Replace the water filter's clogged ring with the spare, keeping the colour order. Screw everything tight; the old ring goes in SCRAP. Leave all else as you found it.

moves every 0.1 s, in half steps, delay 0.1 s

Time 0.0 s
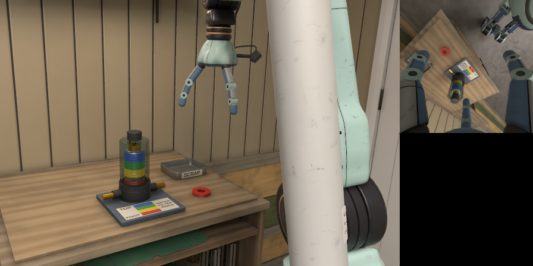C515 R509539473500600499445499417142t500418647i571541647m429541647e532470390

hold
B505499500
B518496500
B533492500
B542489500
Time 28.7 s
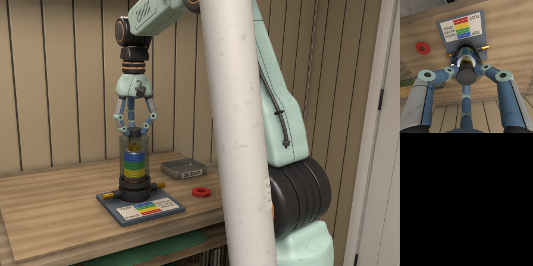C515 R457561490500600500400500508034t500476646i521513646m478512646e505477421

R500498500501390498500t500519491i476485486m523487487
R500496500501388498500t500521490i474484484m526486485
R500496500501390498500
R500496500500390500500
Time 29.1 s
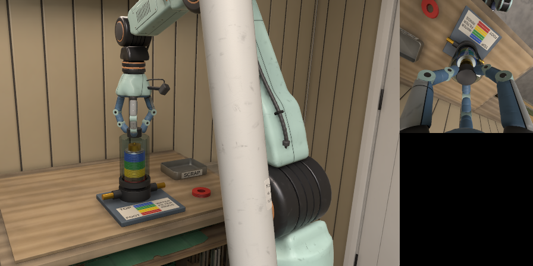C515 R457561491500600500427500432033t500476646i521512646m478512646e505477421

R498496499500390500500
R498496499501390498500
R500498500501392498500
R500498500500400500500
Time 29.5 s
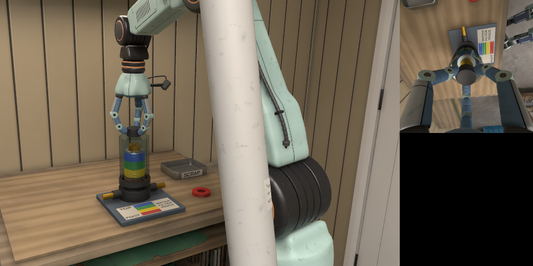C515 R457561491500600500500500400033t500476646i521512646m479513646e505477421

R502498501500436500500
hold
Rt500518492i477486487m522487488
R500500500500500500500t500514494i481488490m518490491
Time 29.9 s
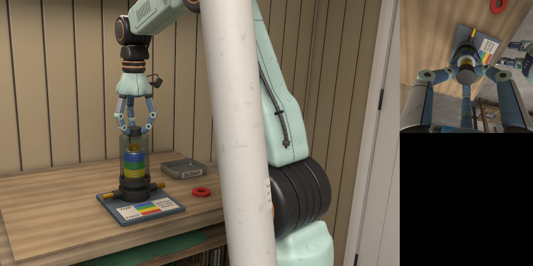C515 R457560491500600500538500407033t500476646i521512646m479513646e505477421

hold
hold
R500478500500516500500
R500454500500534500500
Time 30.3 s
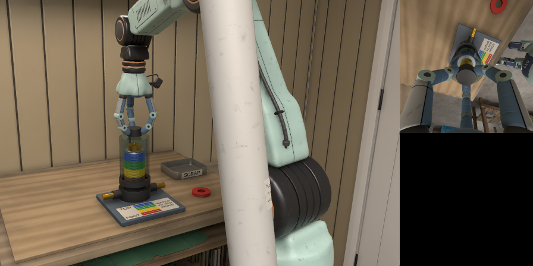C515 R457560491500600500537500407033t500475646i521512646m478513646e505477421

R501430498500552500500
R501412498500568500500t500516493i480488489m519489490
R500404500500574500500t500518492i477486487m521488488
R500402500500574500500t500520491i475485486m524486487
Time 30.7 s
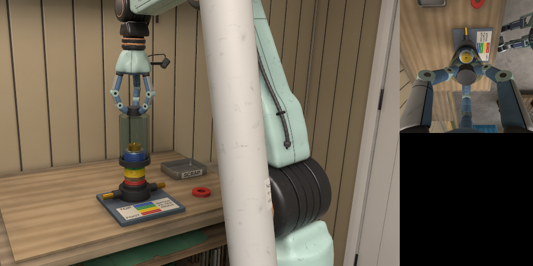C515 R457544491500600500495500400033t500476646i521512646m478513646e506476419

R498402499500574500500t500521490i474484484m525486485
R493406495500572500500
R466430482500564500500m525486486
R435454467499556502500
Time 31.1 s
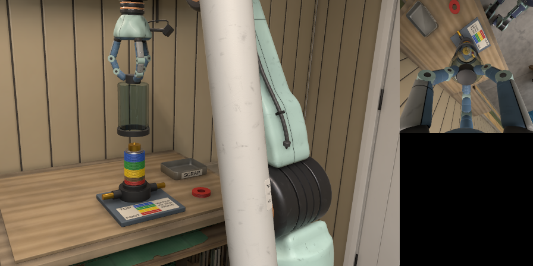C515 R455523490500600501444501417033t500476646i521512646m479513646e506476420

R417484458499552502500
R412508456500550500500
R417534458500550500500
R423556460499556502500
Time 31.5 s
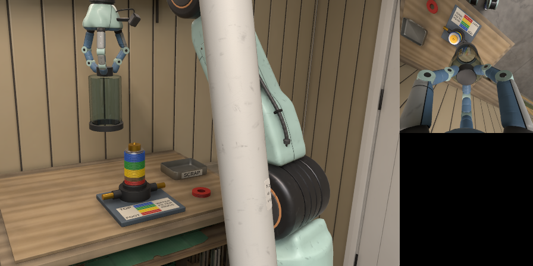C515 R438521481501600501417501445033t500476646i521512646m479513646e499479422

R437572469499558502500
R451586476499562502500
R464596483499566502500
R475598487499568502500
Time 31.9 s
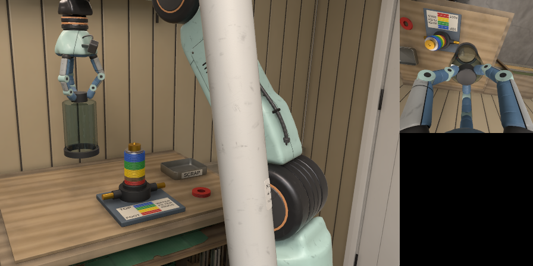C515 R425538474501600500401501487033t500476646i521512646m479513646e493482421

R484600492499572502500i474485484m524485486
R489600494499572502500
R495594496501572503500
R498584499501574503500
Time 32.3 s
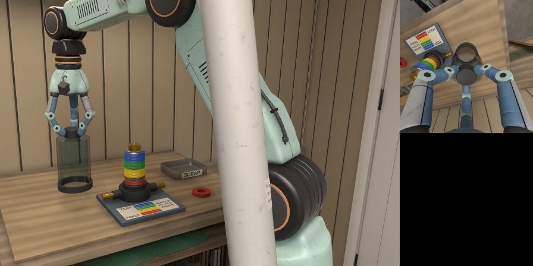C515 R421561472501600500408501539033t500476646i521512646m479512646e490484421

R500562500499574502500
R500538500499570502500
R502524501500548500500
R502516501500522500500
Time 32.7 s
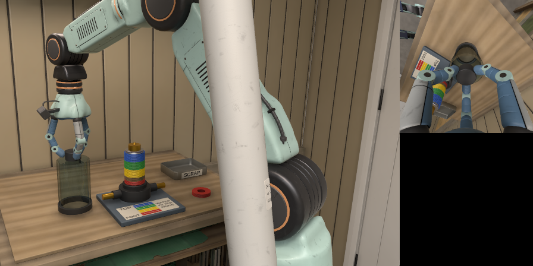C515 R421573472500600500440500580033t500476646i521512646m479512646e488485423

R500508500500508500500
hold
hold
hold
Rt500511496i486492494m513492494
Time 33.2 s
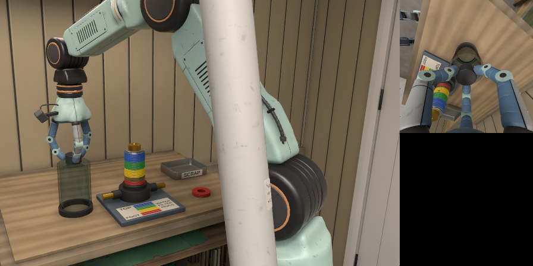C515 R421575472500600500445500584033t500476646i521512646m479512646e488486423

R500500500t500499500i499500500m501500500
R500498500t500498500i502501500m498501500
R500496500502504501500t500496500i503502500m497502500
R500490500502520501500t500494500i506503500m495503500
R500480500500538500500t500493500i506503500m494503500
R500468500500562500500t500496500i504502500m496502500
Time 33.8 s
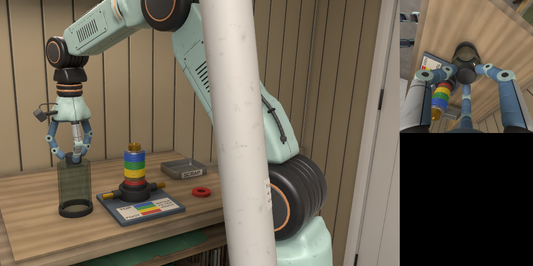C515 R422574472500600500451500587042t500471646i525514647m475515646e488485423

R503456503499580502500i502501500
R516450508499590502500
R533454516500596500500
R547470523500600500500
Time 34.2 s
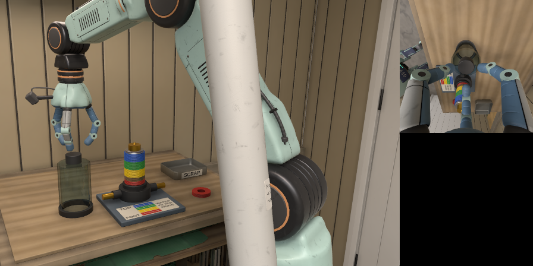C515 R423565473500600500505500600050t500467646i529516647m471517646e491483422

R556486528500604500500
R561496532500606500500
R561500532500604500500
R561500532500606500500
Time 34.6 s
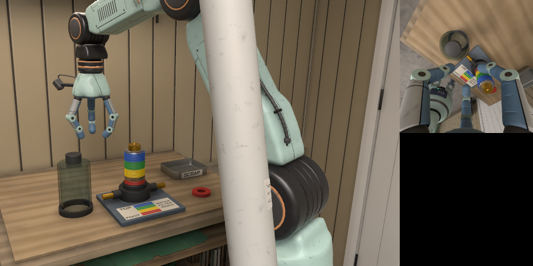C515 R434561479500600500573500568050t500467646i529516647m471517646e497480421

R561500530500606500500
R561500530500608500500
R557500531500606500500
R550508526500604500500
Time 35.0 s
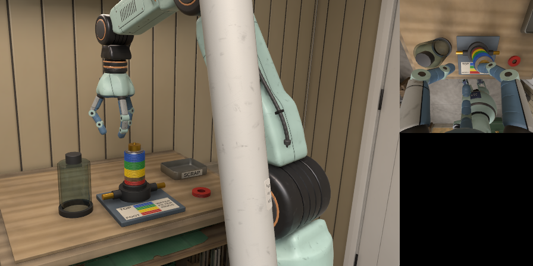C515 R448560486499600500600500495050t500467646i529516647m471517646e502478421

R540514520501596498500
R523516512501566498500
R509514505500532500500
R504510501500510500500
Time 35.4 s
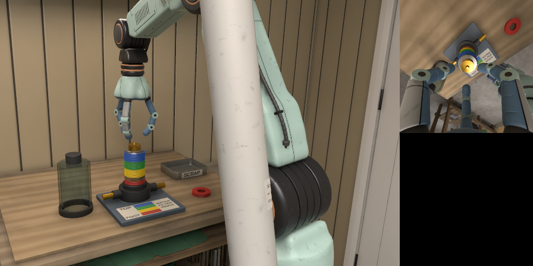C515 R456563490500600500575500434050t500467646i529516647m471517646e504477422

hold
hold
hold
hold
R500520500
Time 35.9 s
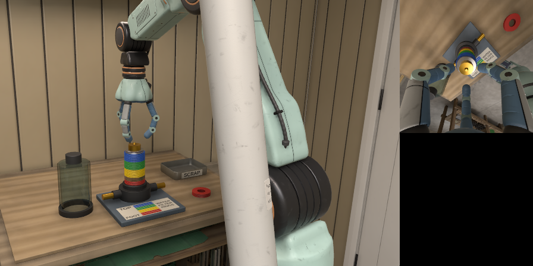C515 R457564491500600500572500431050t500467646i529516647m471517646e504477422

R500536500
R497536501
R498526499
R500514500
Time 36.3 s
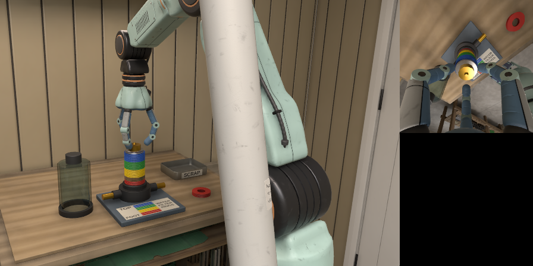C515 R457570491500600500572500431050t500467646i529516647m471517646e503478423

hold
hold
hold
Rt500504501i495498500m503498501
hold
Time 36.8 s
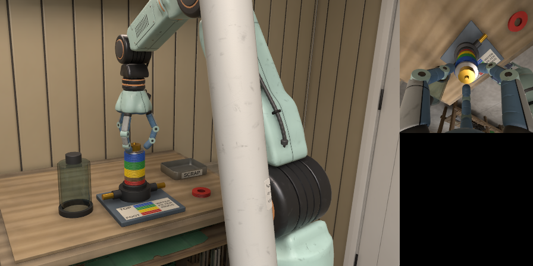C515 R457572491500600500572500431050t500467646i529516647m471517646e503479424

Rt500505500i495497500m504498500
Rt500506500i496497500m505497500
Rt500506500i496497500m505497500
Rt500505500i496497500m504497500
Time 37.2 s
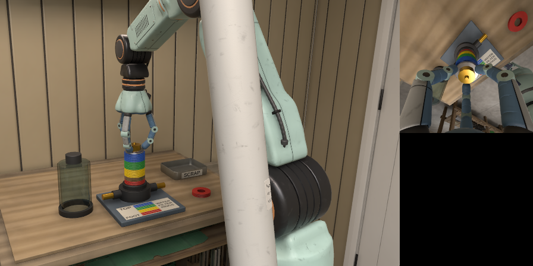C515 R457572491500600500572500431038t500474647i523513647m476514647e503479424

Rt500506500i498499500m505497500
Rt500506500i500500499m501500500
Rt500504498i494497498m505497498
Rt500514493i481489491m518490491
Rt500523487i470482481m530483481
Rt500528483i465480475m535480475
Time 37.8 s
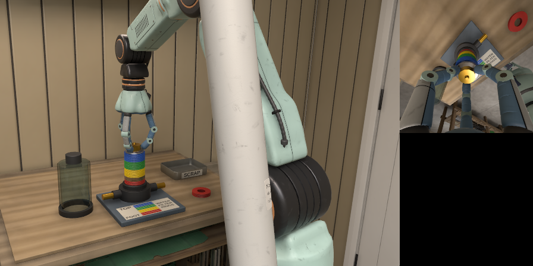C515 R457572491500600500572500431033t500478647i522513647m478513647e503479424

R500500500500476500500t500523488i470483482m529483482
R500500500500432500500
R500500500502400501500t500525486i468481479m533482479
R501500498503390499500t500528484i467478476m537482475
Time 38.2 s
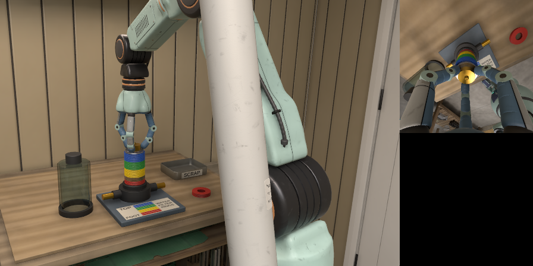C515 R457572491500600500591500458033t500478647i520515647m476510647e503479424

R501500498501388498500
R501500498499386497500
R501500498498386499500
R500500500500386500500
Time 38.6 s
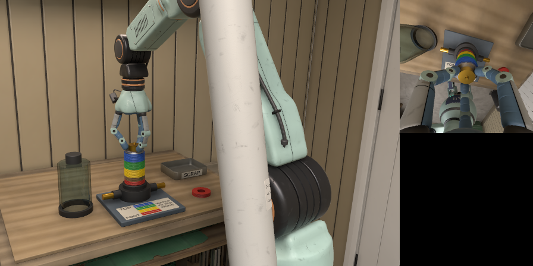C515 R457572491500600500592500539033t500478647i519516647m476510647e503479423

R502500501500388500500
R502500501501390498500
R502500501501390498500
R500500500499388497500
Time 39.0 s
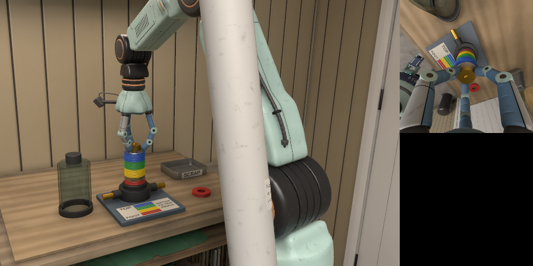C515 R457572491500600501532499595033t500478647i519516647m476510647e503478423

R502498501499390497500
R501498503500388500500
R499498502500388500500
R499498502501388498500
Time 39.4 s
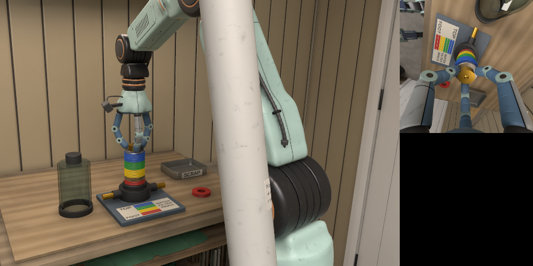C515 R457572490499600500452500588033t500478647i519516647m476510647e503478423

R499498502501386498500
R499498502501386498500
R499498502501388498500
R499498502501390498500
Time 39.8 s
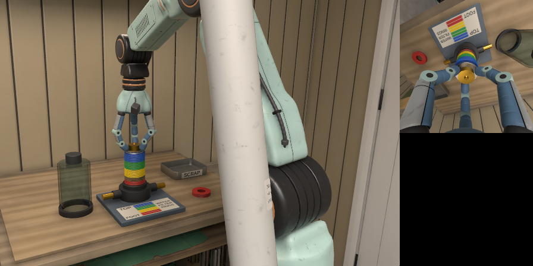C515 R457572490500600500402500521033t500478647i519516647m476510647e503478423

R499498502501390498500
R497498501500388500500
R497498501500390500500
R497498501501388498500
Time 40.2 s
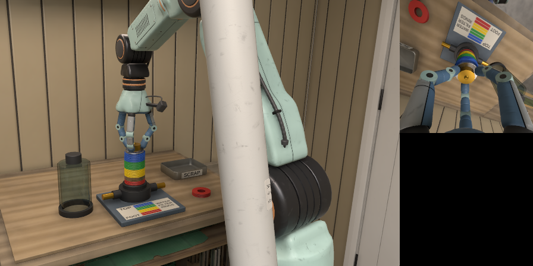C515 R457571491500600500418500442033t500477647i520516647m476510647e503479423

R497498501501390498500
R498498499500388500500
R498498499500388500500
R498498499500390500500
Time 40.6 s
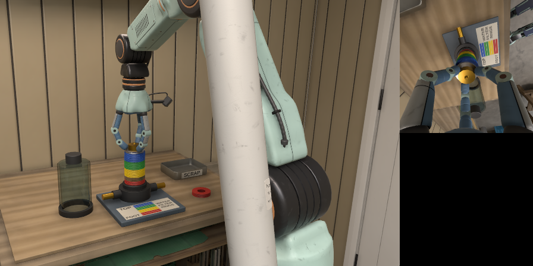C515 R457571491500600500488500401033t500478647i520516647m476510647e503479424

R498498499500412500500
R499498497502458501500
R501498498502488501500
hold
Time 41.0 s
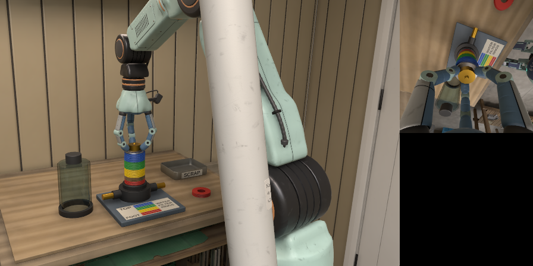C515 R457571491500600500537500407033t500477647i520516647m476510647e503479423

hold
R500498500500502500500t500525486i470479478m533484478
Rt500514493i482486489m521491489
R501498498500502500500t500499498i499495497m505500497
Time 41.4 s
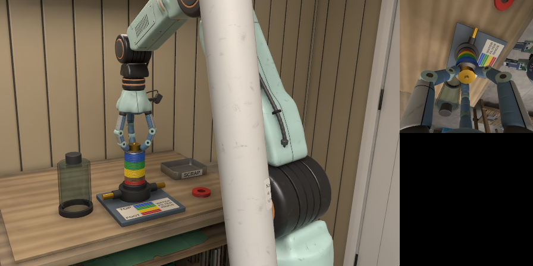C515 R457571491500600500537500407033t500478647i520516647m476510647e503479423

R501498498500504500500t500494500i505499500m499504500
R500498500500516500500t500494500i505500500m498505500
R500498500500536500500t500494501i506501501
R500500500500566500500t500498500i503501500m498502500
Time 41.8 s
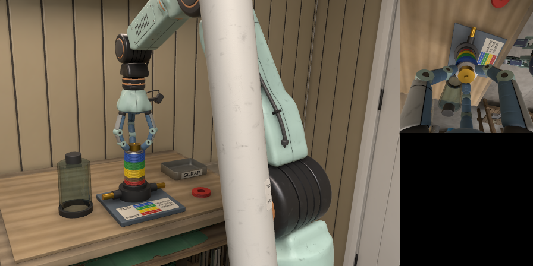C515 R457571491500600500528500404039t500472646i524514647m476514647e503479423

R500500500502594501500i501500500m499500500
R500500500502606501500t500501500i499500500
R500500500499606502500
R500502500499608502500
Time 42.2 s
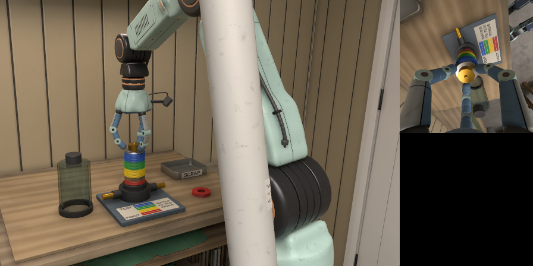C515 R457571491500600501460501408042t500471646i525514647m475515647e503478423

R500500500500608500500
R500500500500606500500
R500500500499610502500
R500500500499610502500
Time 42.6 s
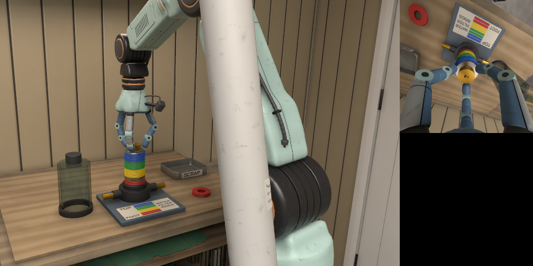C515 R457571491500600500406500465041t500471647i525514647m475514647e503478423

R500500500500608500500
R500500500500610500500
R500500500502610501500
R500500500502608501500
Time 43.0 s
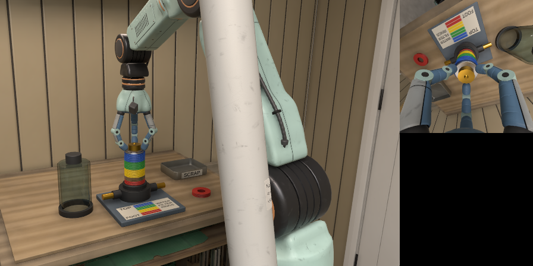C515 R457571491500600500411500545041t500471647i525514647m475514647e503479423

R500500500499610502500
R500500500499608502500
R500500500500606500500
R500500500502606501500
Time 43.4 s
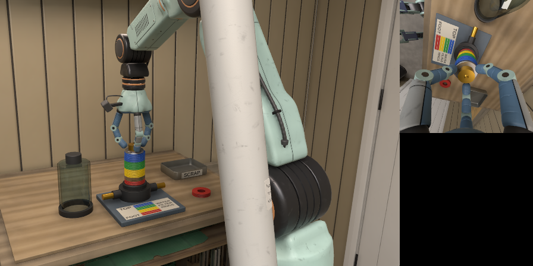C515 R457571491500600500472500596041t500471647i525514647m475514647e503479423

R500500500501608503500
R500500500499610502500
R500500500499610502500
R500500500500606500500
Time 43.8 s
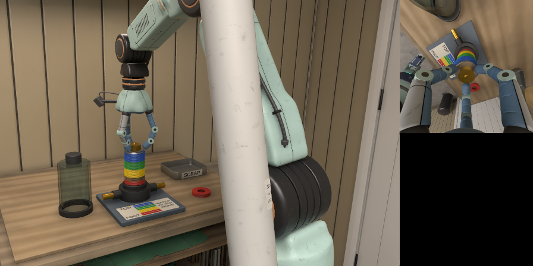C515 R457571491500600500550500586041t500471647i525514647m475514647e503478423

R500500500500608500500
R500500500502608501500
R500500500502610501500
R500500500499608502500
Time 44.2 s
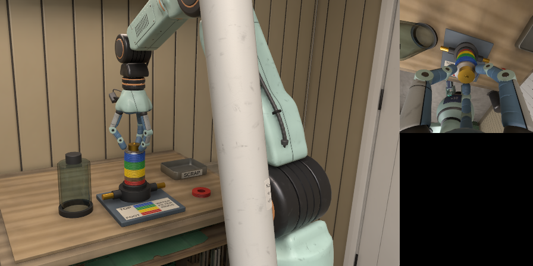C515 R457571491500600500597500523041t500471647i525514647m475514647e503478423

R500500500499608502500
R500500500500608500500
R500500500500602500500
R500500500500562500500
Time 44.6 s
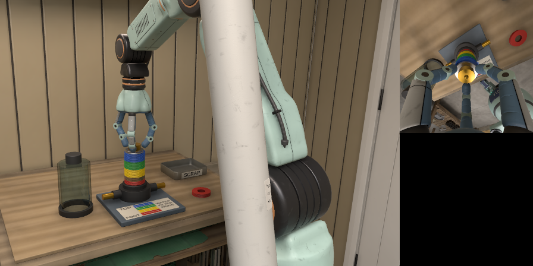C515 R457571491500600500584500445041t500471647i525514647m475514647e503478423

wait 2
R500500500500500500500
hold
Rt500505500i496498500m505497500
hold
